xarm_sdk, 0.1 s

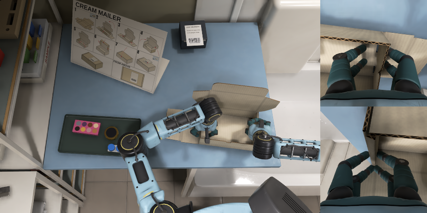R 483 -130 930, 66 -16 -73, 10 99 -13, 13, tips 19 -16 131, 19 14 131, -19 5 130, -19 -4 130. L 462 87 883, 0 0 -100, -2 100 0, 31, tips 18 23 131, 19 -23 131, -19 -23 131, -19 23 131. Base. Camera -14 242 2159, 41 2 -91, 5 -100 0
right.set_servo_cartesian([482.9, -129.5, 930.5, -170.0, 42.2, -179.2])
right.set_gripper_position(100)
right.move_thumb(18.9, -15.5, 130.8)
right.move_index(18.6, 13.8, 131.5)
right.move_middle(-18.6, 5.5, 130.1)
right.move_ring(-18.6, -4.2, 130.4)
left.set_servo_cartesian([461.9, 86.6, 883.4, 179.9, -0.2, -178.7])
left.set_gripper_position(232)
left.move_thumb(18.1, 23.4, 130.6)
left.move_index(18.6, -23.3, 131.0)
left.move_middle(-18.6, -23.4, 130.6)
left.move_ring(-18.6, 23.5, 131.0)
base.move(0.0, 0.0, 0.0)

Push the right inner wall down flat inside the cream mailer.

right.set_servo_cartesian([482.9, -129.6, 929.9, -170.0, 42.0, -179.1])
right.set_gripper_position(79)
right.move_thumb(18.8, -15.2, 130.4)
right.move_index(18.6, 11.4, 131.2)
right.move_middle(-18.6, -25.4, 108.9)
right.move_ring(-18.6, 26.0, 108.8)
left.set_servo_cartesian([461.9, 86.5, 885.8, 179.9, -0.2, -178.7])
left.set_gripper_position(293)
left.move_thumb(18.1, 27.4, 130.5)
left.move_index(18.6, -27.5, 131.0)
left.move_middle(-18.6, -27.6, 130.5)
left.move_ring(-18.6, 27.6, 130.9)
base.move(0.0, 0.1, 0.0)
